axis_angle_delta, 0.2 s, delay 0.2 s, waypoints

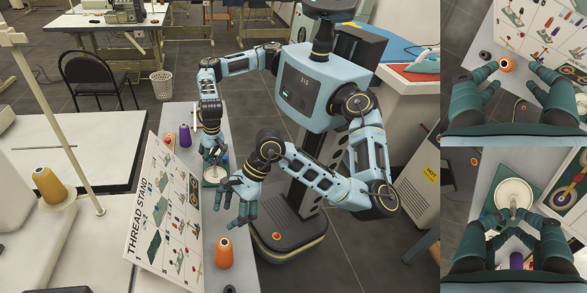R 459 -3 99, 0 0 -100, 99 12 0, 7, tips 19 -12 130, 19 11 131, -19 6 130, -19 -5 130. L 542 302 191, 47 6 -88, 13 -99 0, 46, tips 19 31 131, 19 -31 131, -19 -31 131, -19 31 131. Base. Camera 725 631 754, -32 -68 -66, -91 42 1

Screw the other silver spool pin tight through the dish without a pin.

right position: -1.7 0.6 -0.1; rotation: 0.00 0.01 -1.00 59.0; gripper: 0.0; thumb: 0.0 1.1 -0.4; index: 0.0 -1.9 -0.9; middle: 0.0 -1.7 -0.8; ring: 0.0 1.7 -0.8
left position: 0.0 0.0 0.0; rotation: 0.88 -0.01 -0.47 0.4; gripper: 4.6; thumb: 0.0 0.0 0.0; index: 0.0 0.0 0.0; middle: 0.0 0.0 0.0; ring: 0.0 0.0 0.0
base: 0.0 0.0 0.0
